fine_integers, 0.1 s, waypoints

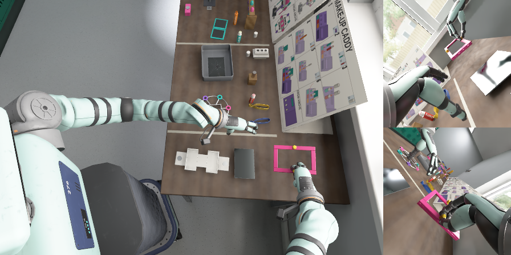R 699 -126 101, 32 25 -91, 38 85 36, 1, tips 13 33 103, 22 49 107, 5 43 104. L 613 73 73, 30 -9 -95, -86 41 -31, 80, tips 13 7 104, 18 -86 105, 4 -86 105. Base. Camera 362 -134 850, 11 35 -93, 92 -39 -4
69854,-12638,10078,6396,27652,4631,73,1292,3257,10340,2182,4890,10679,495,4291,10356,61345,7309,7284,-15669,24574,-3558,8031,1255,721,10426,1818,-8560,10521,350,-8580,10523,0,0,0

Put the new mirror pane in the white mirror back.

69852,-12566,10085,6455,27761,4503,0,1265,3577,10241,1924,4012,10372,528,4443,10432,59136,-445,6284,-16322,26168,-1017,8025,1255,646,10433,1813,-8558,10522,353,-8593,10523,3,38,-3
